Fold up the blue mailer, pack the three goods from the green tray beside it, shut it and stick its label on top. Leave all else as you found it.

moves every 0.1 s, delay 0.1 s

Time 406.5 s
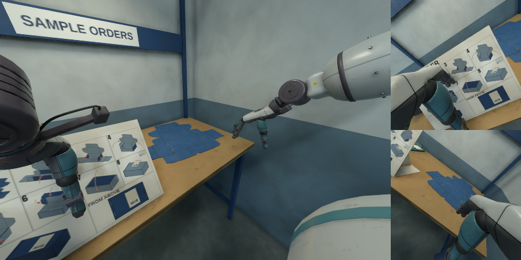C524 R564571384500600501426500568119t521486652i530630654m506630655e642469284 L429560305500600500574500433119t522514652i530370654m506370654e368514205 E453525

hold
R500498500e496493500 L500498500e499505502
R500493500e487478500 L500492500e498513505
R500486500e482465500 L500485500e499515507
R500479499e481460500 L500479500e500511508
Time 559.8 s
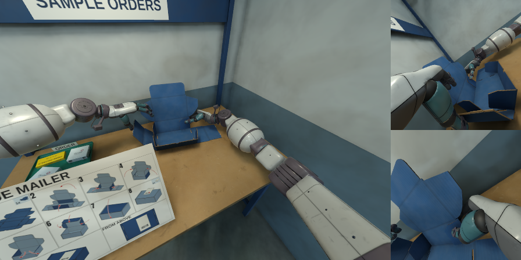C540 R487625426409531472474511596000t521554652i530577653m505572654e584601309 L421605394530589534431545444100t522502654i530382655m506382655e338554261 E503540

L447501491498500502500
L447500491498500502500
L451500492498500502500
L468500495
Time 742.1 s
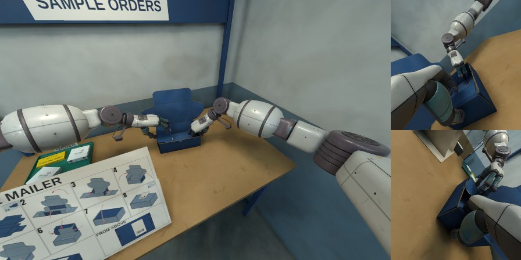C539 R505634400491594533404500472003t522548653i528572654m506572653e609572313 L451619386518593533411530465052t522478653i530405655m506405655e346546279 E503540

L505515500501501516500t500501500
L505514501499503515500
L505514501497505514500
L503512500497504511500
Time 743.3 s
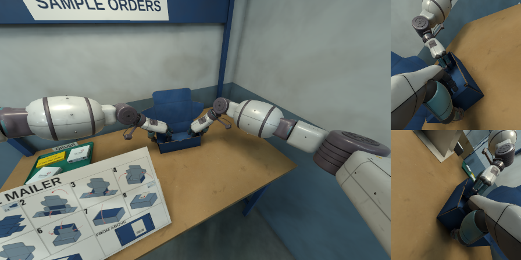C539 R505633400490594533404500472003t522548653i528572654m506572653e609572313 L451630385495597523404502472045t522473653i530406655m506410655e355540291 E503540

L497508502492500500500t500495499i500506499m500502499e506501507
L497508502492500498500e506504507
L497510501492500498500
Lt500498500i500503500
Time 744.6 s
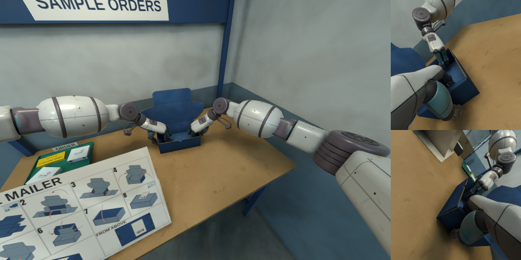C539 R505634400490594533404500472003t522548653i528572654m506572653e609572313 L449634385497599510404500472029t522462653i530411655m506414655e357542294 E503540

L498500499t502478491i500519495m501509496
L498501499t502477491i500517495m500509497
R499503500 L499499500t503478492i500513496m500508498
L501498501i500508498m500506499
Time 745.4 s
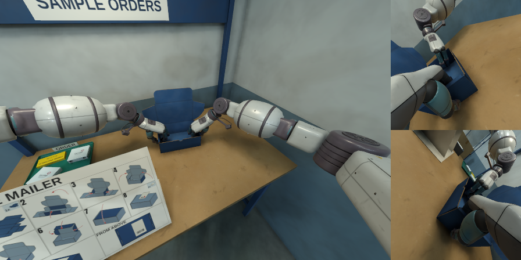C539 R505634400490594533404500472003t522548653i528571654m506572653e609572313 L448633384497599510404500472004t522452650i530428652m506427652e356542293 E503540

Lt502483494i499510497m500505499
Lt502486495i500508498m500504499
Lt502483494i500509497
Lt503478492i500512496m501505498
Lt503477490m501506497
Lt503475490i500514495m501508497
hold
L502502501
L502505501
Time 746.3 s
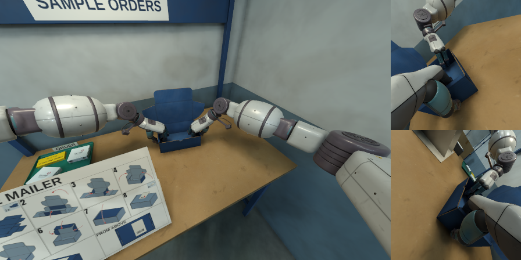C539 R505634400490594533404500472003t522548653i528571654m506572653e609572313 L448632384497599510404500472004t522452651i530428653m506428653e356542293 E503540

Ri501483493m501490494 L502507501m500508496
L502506501
L502505501
hold
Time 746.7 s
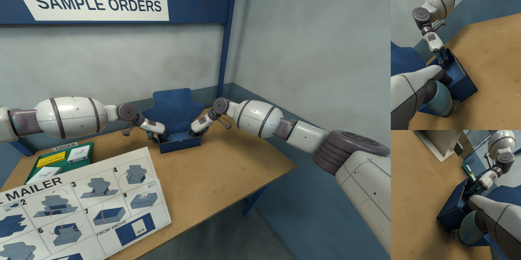C539 R505634400491594533404500472003t522548653i529571654m507572652e609572313 L448634385497599510404500472003t522452651i530429653m506428652e356543293 E503540

hold
Rt502515495i500491497m500495498 L501505500503500501500
R499502500t500501500i500499500m500499500 L501505499506500502500
Rt500499500i500501500m500501500 L501504499508500502500
R499499500 L501504499508500502500m500509496
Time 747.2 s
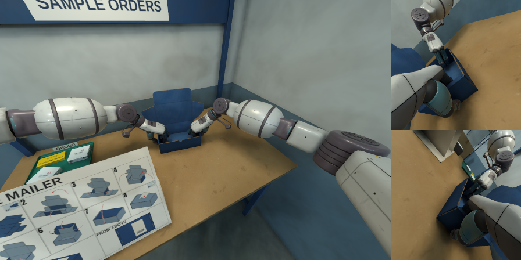C539 R505633400491594533404500472006t522546653i529572654m507572653e609572313 L448634384495599516404500472003t522452651i530429653m506428652e355542292 E503540

R499488501498500500500t500500499i500501500m500501500 L501504499509500502500e496494495
R499474502497500499500t500500499i500501500m500502500 L501503499509500503500e496492495
R499465503496500499500t500496499i500505500m500505500 L500503499509500503500
R499466502495500499500t500489500i500511500m500510501 L500503498508500502500
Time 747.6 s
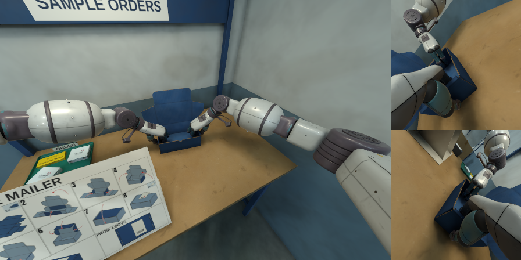C540 R504627400491595530404500472010t522544653i529574654m507574653e608568314 L448634384492596527404500472003t522452651i530429653m506428653e353540289 E503540

R497467501495501499500t500483500i500513501m500513502 L500502499505500501500
R494466499495502499500i500513501m499514502e497480507 Lt503476490i499513495m501510494
R487468492496506501500t499488500i501512500m499513500e502482504 L500502500e500498501
R481469486498509503500m499509500e507485500
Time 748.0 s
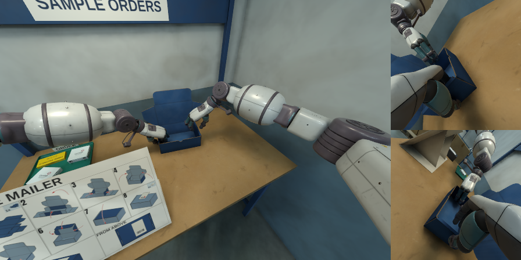C540 R503613399493597524403499474040t522528653i529588655m506589655e607560317 L448634384491594532404500472003t522452651i529429653m506428653e353539288 E503540

R476470482499511504500i500503500m500504500e508487498 L500502500501500501500
R477472482499510504500m500500501e507488498
R484483489499507503500m500498500e504493499
R494494496
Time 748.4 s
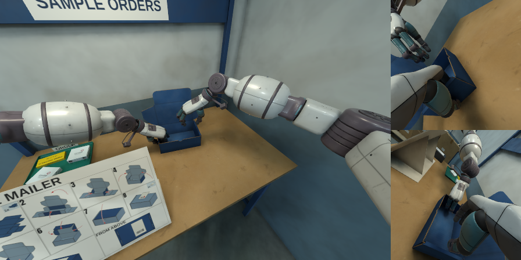C539 R494601392491597524401494488051t521523653i530594655m506595655e610555316 L448634384491594533404500472003t521452651i529428653m506428652e353539289 E503540

hold
Lm501511494
hold
Rt500496501i499505501m500494498
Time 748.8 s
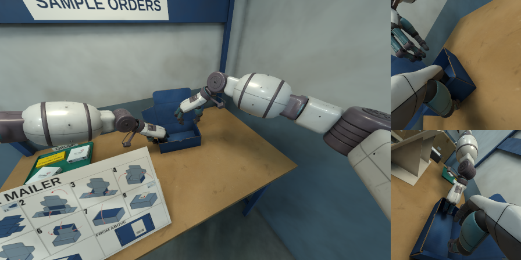C540 R493600392491597523401493490050t521523653i529593655m506594654e610555316 L448634384491594533404500472003t521452651i529428653m506428652e353538288 E503540

Rt500485502i497517502m501476484
Rt500474501i494527500m502467465
Rt501471499i494526498m502469447
Rt500478497i495518497m502484461
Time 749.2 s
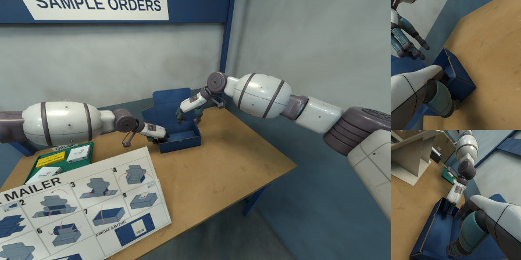C540 R493600392491597523401493490066t521504655i525615656m507564628e610555316 L448634384491594533404500472003t521452651i529428653m507428652e353538289 E503540

Rt500488497i497510497m501496477 Li500512496m500512494
Rm500500491
Ri500502499
Rm500499497
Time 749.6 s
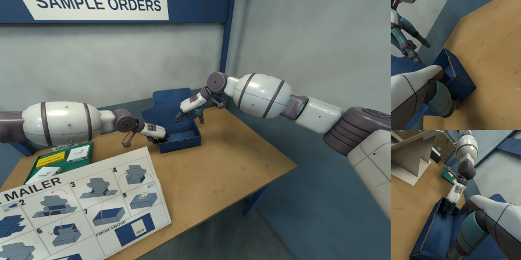C540 R493600392491597523401493490085t521487652i521629653m508555595e610555316 L448634384491594533404500472003t521452651i529428653m506428652e353538289 E503540

hold
R499501501t500508502i500491502 Lt504477491m500512493
R493501502500499497500t501511502i500487502
R487502504501499494500t501514501i500486501
R482502504501499492500t500512500i500488500
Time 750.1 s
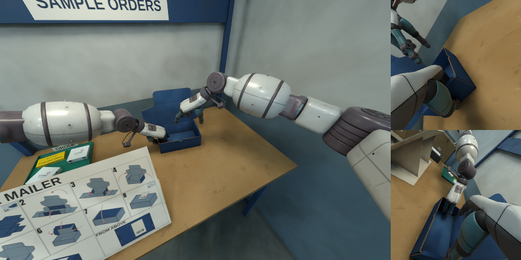C539 R491600392493597523401495489071t522495653i522619654m508554593e606554318 L448634384490594533404500472003t521452651i529429653m506428652e352538289 E503540

R482503503501499492500t500510500i500490500
R483502504501499492500t500510500i500490498
R485501504502499492500t500509498i500489492e477487511
R484502503502499493500t500510492i501489487e478486510
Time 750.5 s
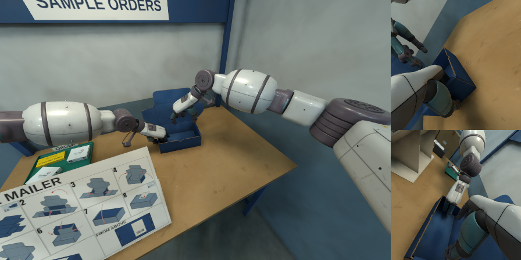C540 R485601394503597525401507488051t522508653i522604653m508554593e597549323 L448634384490594533404500472003t521452651i529429653m506428652e353538289 E503540

R483502504501499493500t502511485i503491484
R483503504501499492500t502510482i501497492
R483502504501499492500t501505490i501497494
R483502503501499492500t500504494i500500499 Lm501513493
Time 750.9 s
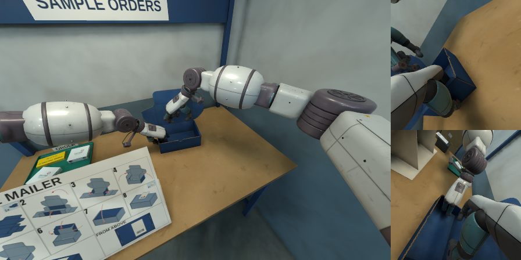C540 R479602396513595527402517486031t524522637i524594638m508554593e587545327 L448634384490594533404500472003t521452651i529429653m506428652e353538289 E503540

R484502504501499493500t500507497i500496500m500500499
R483503504502499493500t500500498i500499499m500501500
R484502504502500492500t500499502i500499499
R483502503501499492500t501503501i501495497m500500498
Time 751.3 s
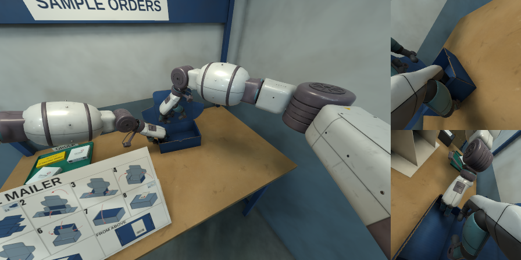C540 R472603397523593528405528485026t524526633i524591636m508554592e576542329 L448634384490594533404500472003t522452651i529429653m506428652e353538289 E503540

R483502504501499492500t500500499i500500499m500499500e470489505
R483503504501499493500t500500498i500501500m500500501e471490504
R484502503502499493500
R484503503502499493500
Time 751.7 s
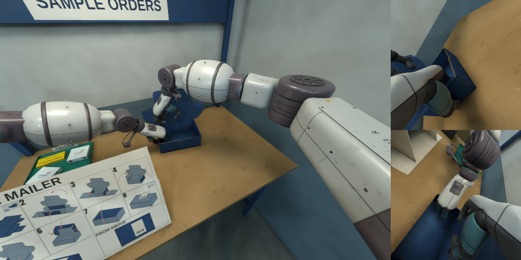C540 R466604399532590530409538485026t524526633i525591635m508554593e564538331 L448634384490594533404500472003t522452651i529429653m506428652e353538289 E503540

R484506503501499493500
R486509502501500494500
R490510501501500496500
R495511500
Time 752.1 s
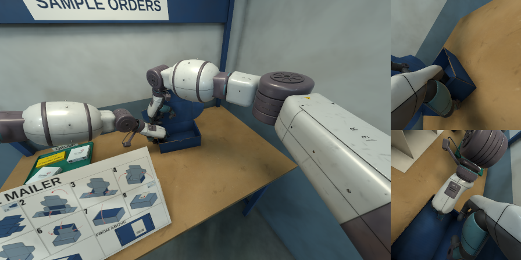C540 R460606400540586532413546485027t524526633i525591635m508555593e554538331 L448634384491594533404500472003t522452651i529429653m506428652e353538289 E503540

R497511500
R497511500
R497509500 Lt504477491i500511496
R498506500
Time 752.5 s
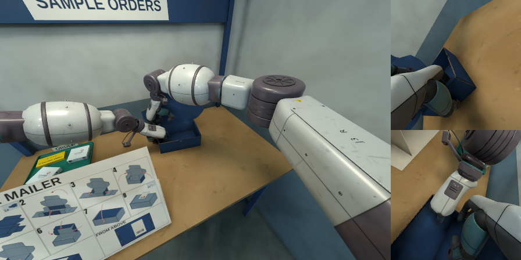C540 R459610399541586532413547485027t524526633i525591635m508555593e552541331 L448634384490594533404500472003t522452651i529429653m506428652e353538289 E503540

hold
hold
hold
R500504500
R500509500e499501500
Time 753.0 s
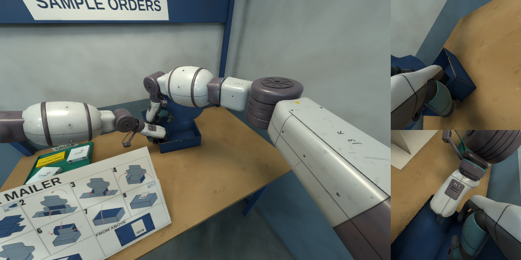C540 R459611399541586532413547485027t524526633i525591635m508555593e552541331 L448634384490594533404500472003t522452651i529429653m506428652e353538289 E503540

R500511501
R500509501
R500510500
R501513500
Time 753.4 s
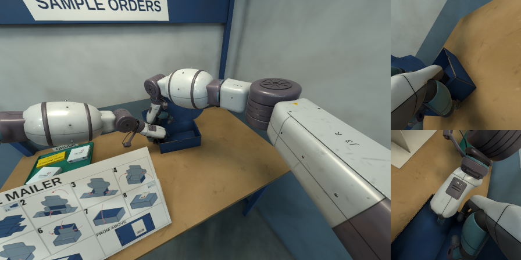C539 R458614400540586532413546485026t524526633i525589634m508555593e552542331 L448634384490594533404500472003t522452651i529428653m506428652e353539289 E503540

R502515501
R503517501i499505502
R503519500i499507503
R503521500i498509504
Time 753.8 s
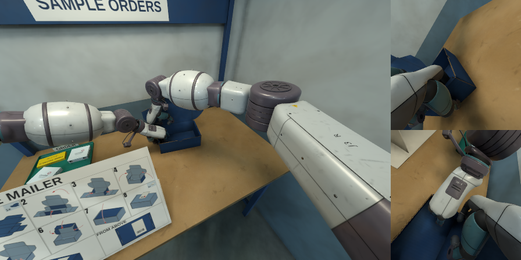C539 R457615400538587532411544485024t524526633i526585632m508555593e552544332 L448634384490594533404500472003t521452651i529428653m506428652e353539290 E503540

R504521500i498510505
Ri498512505
Ri497513506
Ri497514506
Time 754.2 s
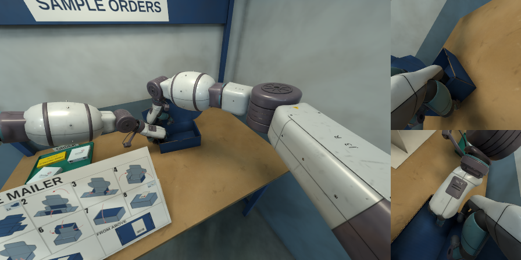C539 R457616400536588531410542485024t524526633i526585632m508555593e553545332 L448634384490594533404500472004t521452651i529428653m506428652e353539290 E503540

Ri497515506
R503521501i497516506
Ri497517506
hold
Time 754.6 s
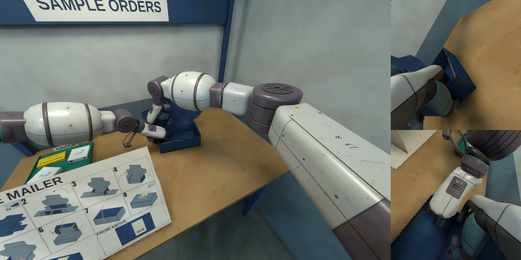C539 R457616400535588531410541485025t524526633i525587634m508555593e553545332 L448634385490594533404500472004t521452651i529428653m506428652e353539290 E503540

Ri497518505
Lt504483494i500509497m501511494
Ri497517504 Lt503487496i501506498m501508496
Lt503490497i501504499m500506497
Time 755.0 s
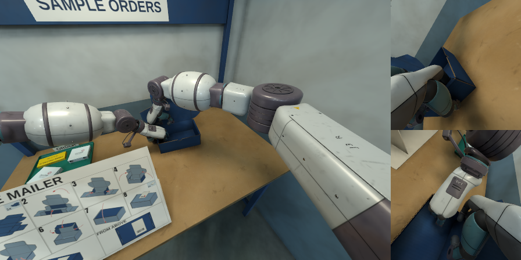C539 R457615400535588531410541485027t524526633i525591635m508555593e554545332 L447634385490594533404500472004t521453652i529428653m506429652e353539290 E503540

Ri498515504 Lt503492497i500502499m500504498
Lt502493498m500503499
Ri498511504 Lt502494498i500501499m500502499
Li500501500m500501500
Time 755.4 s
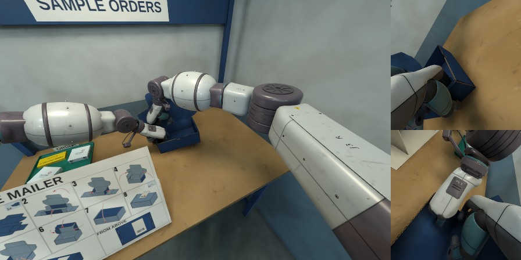C539 R457615400534589531410540484030t524526633i524597636m508555593e554545332 L447634384490594533404500472006t521455652i530427653m506429652e353539290 E503540

Ri499505503
Ri499503503 Lt502493498
R506523503i500501503
R506524503i500501503
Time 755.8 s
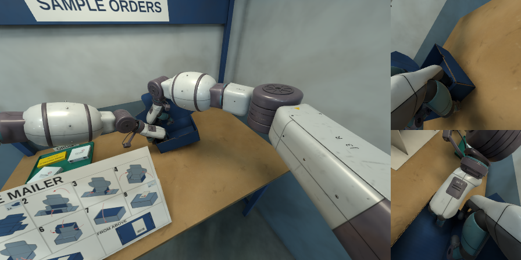C539 R457616400534589531410540484030t524526633i524597637m508555593e554546332 L447634384490594533404500472007t521455652i530427654m506429652e353539290 E503540

R506526503i500500502
R506528503i500501502 Lm500501500
R506529503i500501502
Lt502494499
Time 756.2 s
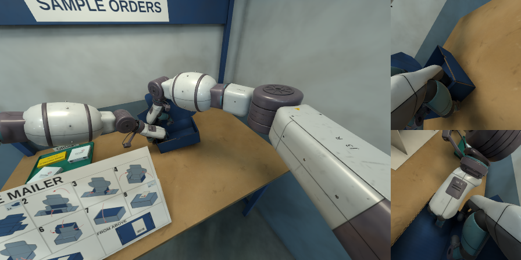C539 R456616400533589531409539485027t524526633i524591636m508555593e554546332 L447634384490594533404500472007t521455652i530427654m506428653e353539290 E503540

hold
Ri499507502
Ri499510503 Lm500503499
Ri498513503
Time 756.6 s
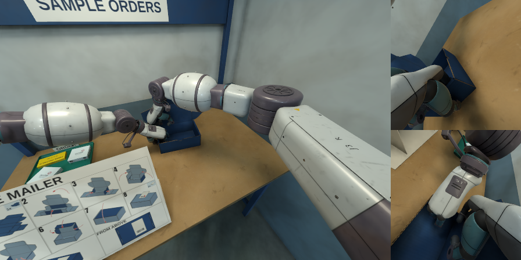C539 R457616400533589531409539485023t524526633i526584634m508555593e554546332 L448634384490594533404500472006t521454652i530427654m506427653e352539290 E503540

Ri498514504 Li500502500
R505522501i498516504 L499502503t503487496i500506499m500506498
R505512502i498516504 Lt504477491i500513496m501509496
R505501500i498516504e491488501 L499501503t505472488i500516494m501511495
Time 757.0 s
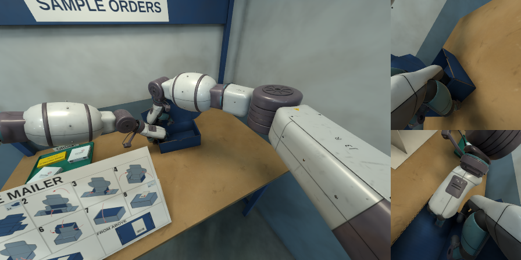C539 R457616400534589531410540485025t524526633i525587634m508555593e554546332 L448634384490594533404500472005t522453652i530428654m506428653e352539290 E503540

R506491498i498513504e495482501 Lt505471488i499516494m501511495
R510483493501500494500e506481500
R517475486500500498500i501500500e525482498 Lt504472488
R526474482499500504500i501492497e542487497
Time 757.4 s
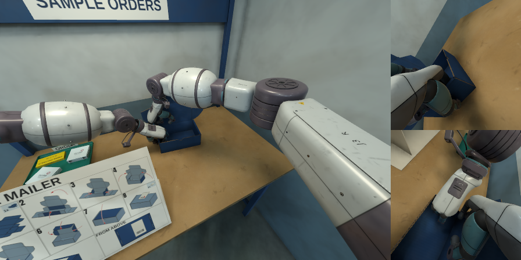C540 R461610397539587532412545485032t524526633i523602639m508555593e559539331 L448634384490594533404500472003t522452652i529428654m506428653e353538288 E503540

R531476483498501510500i501490497
R534478487497502515500
R535480490496502517500 Lm500512494
R539481492496501517500e562513483 L501501500
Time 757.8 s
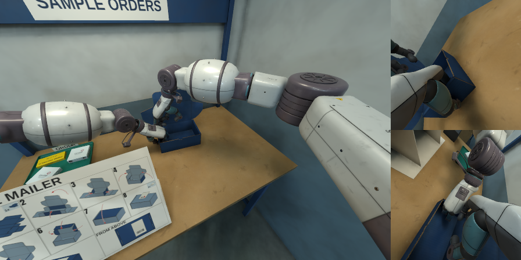C540 R473600391526592530406531485028t524526633i524592636m508555593e583540328 L448634384490594533404500472003t522452652i529428654m506428653e353538288 E503540

R543481493496500516500e560513480 L502501499
R548483493496499514500e558514477 L503501497500501500500
R552486493496499512500e554515475 L505501495
R555488493496499510500e551513473 L508501493500502500500
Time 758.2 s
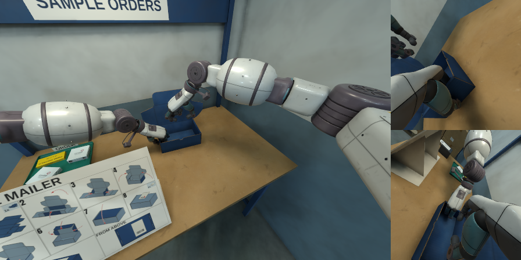C540 R489593387506597525402510484027t524526633i524592636m508555593e607545319 L449633383491594533404500473003t522452652i529427654m506429653e353538288 E503540

R556489492496499509500e550512470 L510501492500502500500t504474489i500517493
R557490491497499509500e547512469 L510501491500503500500
R558490490497499509500e545511467 L511501491
R558489489497499509500e541508467 L510501491500502500500
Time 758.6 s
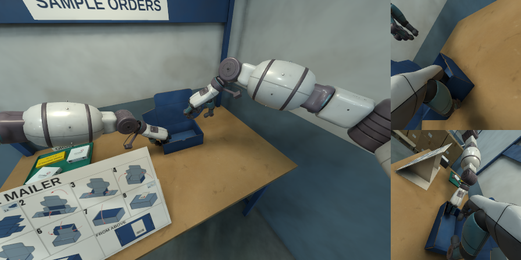C540 R512588384493597522402497482027t524526633i524592636m508555593e626549306 L453633380492594533403500476003t523452652i529427654m506430653e353538289 E503540

R556490490497499509500 L510501492500502500500
R554489492497498508500 L508501493500502500500
R552491495497497508500e526507473 L505501496
R542492498497498507500 L502501498500501500500
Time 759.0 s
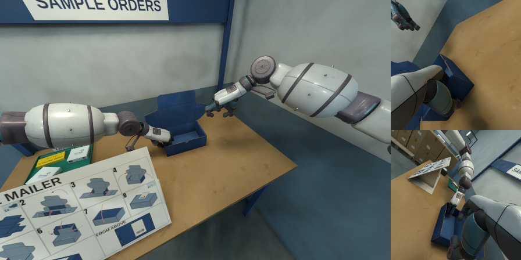C540 R533583380481596519403484480027t524526633i524592636m508555593e640552294 L456634377492594534402500478003t523451652i529427654m506430653e353538290 E503540

R523496499498499504500 Lt502474489m501512493
hold
hold
hold
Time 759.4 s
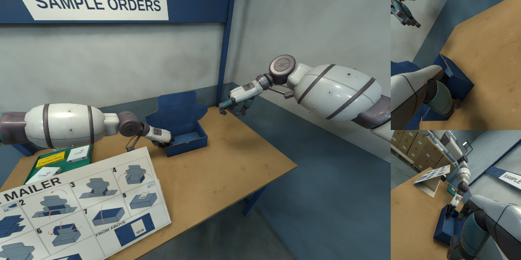C540 R541582379475596516405479479027t524525633i524592636m508555593e642553291 L457633377493594534402500479003t523451652i529427654m506430653e353538290 E503540

L500501500
hold
Rt501498504i500503505m500499503
Rt501489514i500514515m499504523
Rt501476519i502528518m498530550
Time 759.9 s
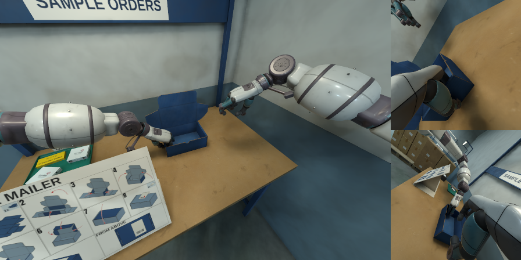C540 R542582379476596516404479479033t525522638i524597643m508554600e642553291 L457633377493594534402500479003t523452652i529427654m506430653e354538290 E503540

Rt499467514i504532511m498560554
Rt499473506i506519504m499569536 Lt501475490
Rt497486500m500542511
Rt498495499i502502499m500521500
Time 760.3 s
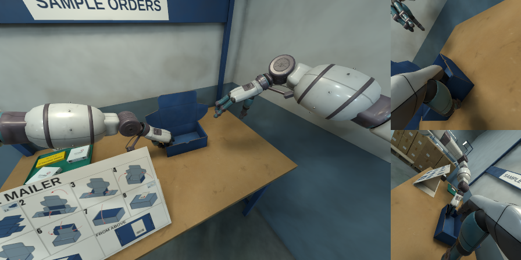C540 R542582379476596516404479479115t523489653i530627654m506622655e642553291 L457633377493594534402500479003t523452652i529427654m506430653e354538290 E503540

Rt498497499m500509499
hold
hold
hold
